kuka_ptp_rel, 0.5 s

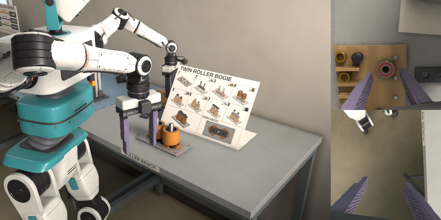R joints 119 32 -117 108 -69 73 -75, 421 -128 1003, 0 0 -100, 61 79 0, 83. L joints 23 104 -57 81 -69 59 -32, 270 672 868, 0 0 -100, -13 -99 0, 61. Torso joints 390. Base. Camera 779 -967 1519, -29 87 -40, 95 32 1

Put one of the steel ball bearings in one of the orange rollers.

R: PTP_REL {A1 0.02, A2 0.07, A3 -0.01, A4 0.06, A5 -0.02, A6 -0.02, A7 0.00}
L: PTP_REL {A1 -1.33, A2 -3.41, A3 -1.31, A4 -1.93, A5 -1.12, A6 -3.08, A7 0.07}
